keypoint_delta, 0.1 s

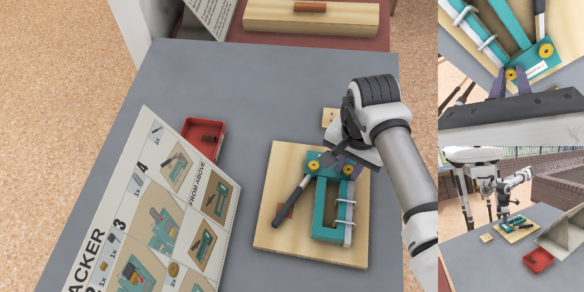R 177 687 381, -1 100 0, -79 -1 61, 20. Base. Camera 741, -11 83 55, 99 13 0

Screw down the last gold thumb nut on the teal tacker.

R500500499476500508523500495
